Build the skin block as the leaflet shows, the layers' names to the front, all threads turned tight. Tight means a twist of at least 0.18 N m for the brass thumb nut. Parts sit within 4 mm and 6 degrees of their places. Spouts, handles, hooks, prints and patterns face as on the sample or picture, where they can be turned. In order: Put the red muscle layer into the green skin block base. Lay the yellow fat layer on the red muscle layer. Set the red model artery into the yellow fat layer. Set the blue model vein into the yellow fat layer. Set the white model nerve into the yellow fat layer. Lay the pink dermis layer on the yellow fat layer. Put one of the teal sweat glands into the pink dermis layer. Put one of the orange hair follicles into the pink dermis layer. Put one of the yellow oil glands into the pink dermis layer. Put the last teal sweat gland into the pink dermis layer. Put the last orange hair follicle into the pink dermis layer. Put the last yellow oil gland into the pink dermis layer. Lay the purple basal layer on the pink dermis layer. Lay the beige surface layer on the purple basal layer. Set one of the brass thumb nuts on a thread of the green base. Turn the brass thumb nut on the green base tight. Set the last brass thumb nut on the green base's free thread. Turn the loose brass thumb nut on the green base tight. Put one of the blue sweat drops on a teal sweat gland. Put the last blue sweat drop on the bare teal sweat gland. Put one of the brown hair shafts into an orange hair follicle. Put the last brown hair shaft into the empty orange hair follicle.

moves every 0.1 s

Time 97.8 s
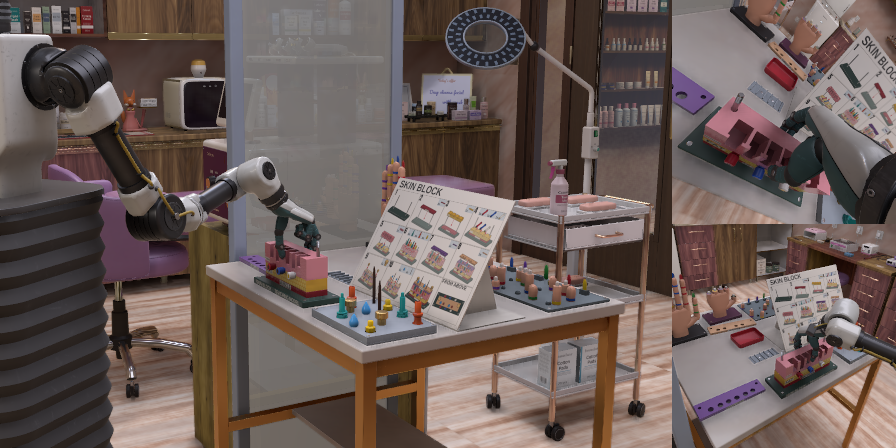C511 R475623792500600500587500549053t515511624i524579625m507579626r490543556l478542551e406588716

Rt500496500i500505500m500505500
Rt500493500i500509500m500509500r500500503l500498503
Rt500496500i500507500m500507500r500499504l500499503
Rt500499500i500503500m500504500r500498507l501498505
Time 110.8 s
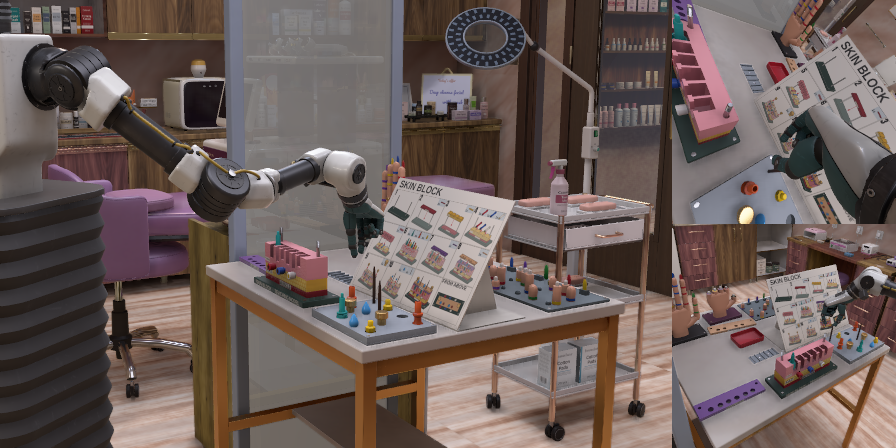C511 R513615757500600500544500590012t515528624i515567625m506543574r490541566l479539560e442568685

R526506462500520500500
R525506461500520500500
R525506460500521500500
R524506460500521500500
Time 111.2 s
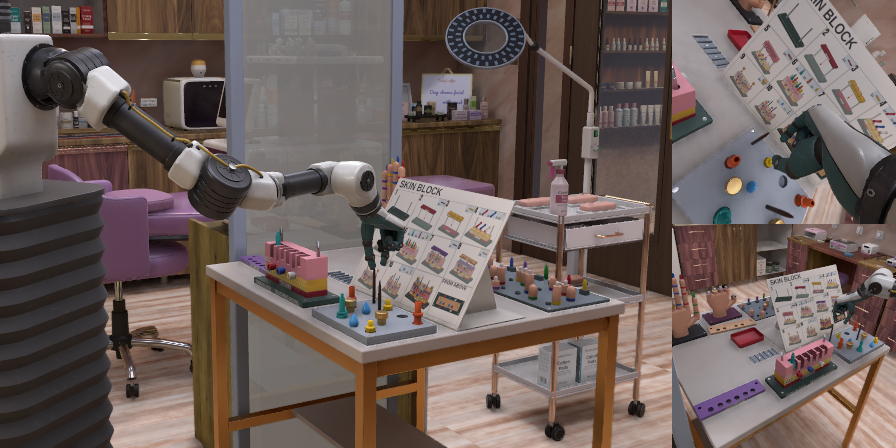C511 R524618741500600500568500574012t515528624i515567625m506543574r490541566l479539560e443565676

R523506460500520500500
R522506459499520499500
R522506459499520499500
R522506460499520500500
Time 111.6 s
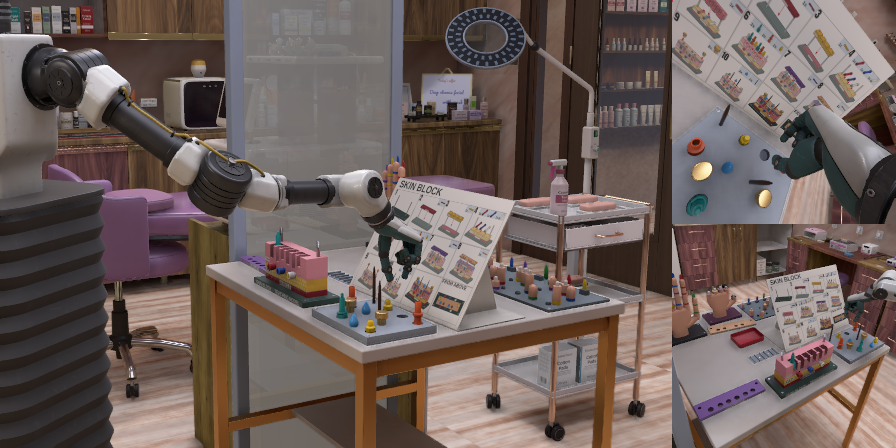C511 R533621725500600500585500552012t515528624i515567625m506543574r490541566l479539560e444563670

R522506461500520500500
R518505466500517500500
R514503473500513499500
R509500483499509499500
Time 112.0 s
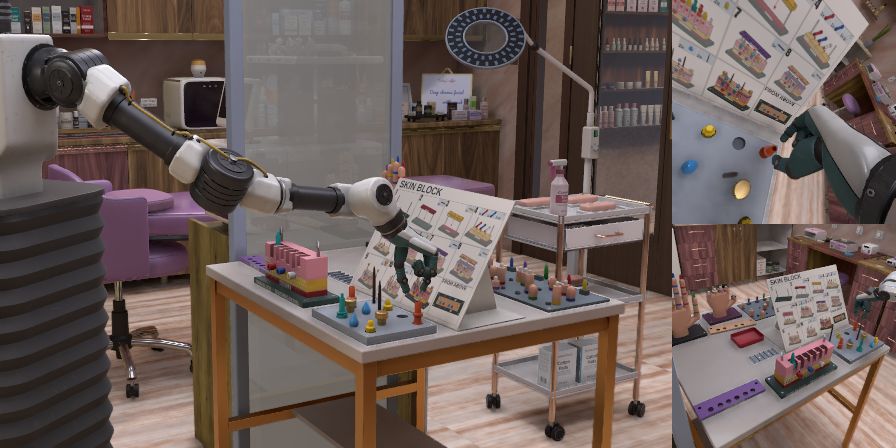C511 R541624712500600500595500533012t515528624i515567625m506543574r490541566l479539560e445562670

R503499492
hold
R497499500500500500500
R498498500
R498498500
hold
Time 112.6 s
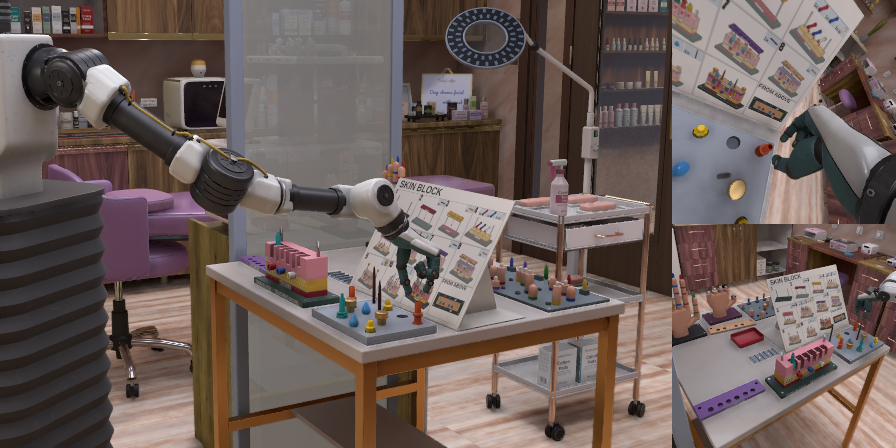C511 R541624711500600500595500530012t515528624i515567625m506543574r490541566l479539560e445562670

hold
hold
hold
R498497501
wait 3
R499504503
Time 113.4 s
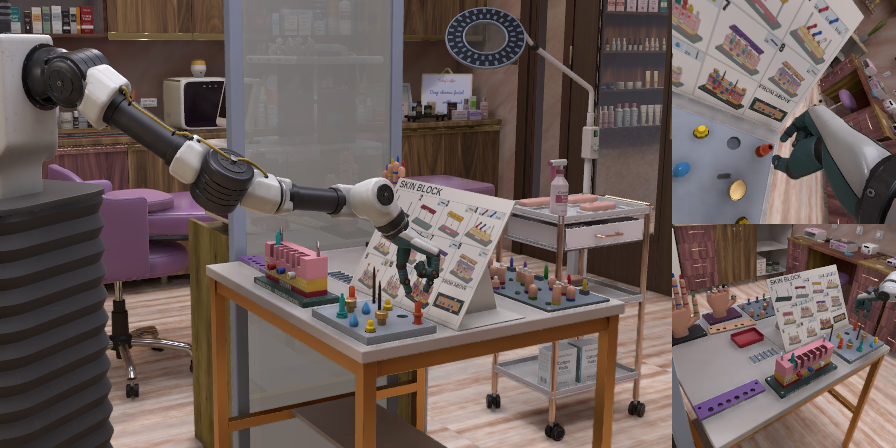C511 R541624711500600500595500530012t515528624i515567625m506543574r490541566l479539560e445562670

R500510506
R499516506
R499516504t500505500i500496500
R498514501
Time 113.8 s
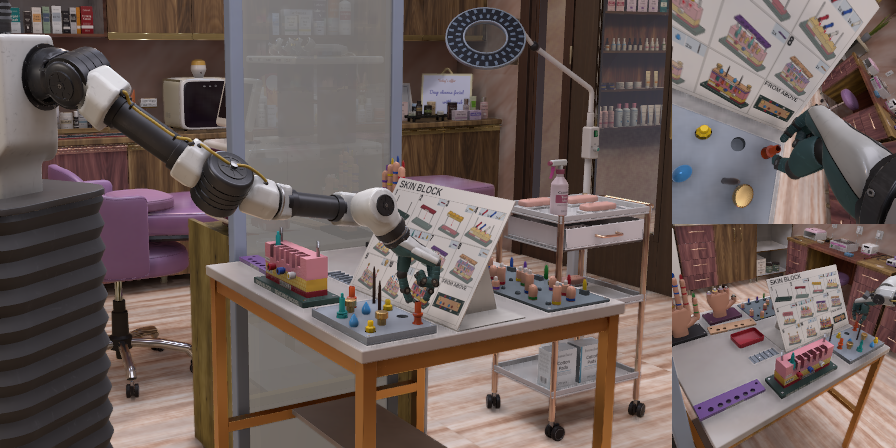C511 R542630713500600500595500530011t515529624i515566625m506543574r490541566l479539560e444565678

R498509500t500505500i500495500
R497504500t500505500i500495500
Rt500504500i500495500
Rt500504500i501495500
